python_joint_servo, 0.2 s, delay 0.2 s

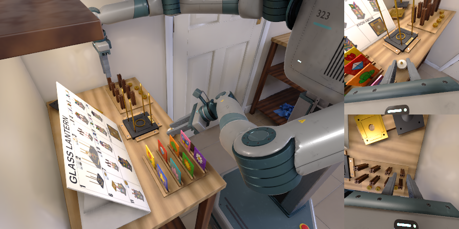R joints 73 65 -77 58 85 -83 -11, 608 -692 112, 0 0 -100, 7 -100 0, 36. L joints 71 -10 -119 105 13 -72 100, 457 -269 24, 56 -49 -67, -66 -75 0, 34. Torso joints 755. Base. Camera 719 265 630, -33 -67 -66, -90 45 -1
right.servo_j([1.271, 1.128, -1.348, 1.008, 1.488, -1.453, -0.198])
right.gripper.move(0.036)
left.servo_j([1.242, -0.171, -2.083, 1.828, 0.226, -1.258, 1.741])
left.gripper.move(0.034)
torso.move(0.755)
base.move(0.000, 0.000, 0.000)

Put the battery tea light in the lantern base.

left.servo_j([1.259, -0.169, -2.067, 1.849, 0.246, -1.271, 1.733])
left.gripper.move(0.026)
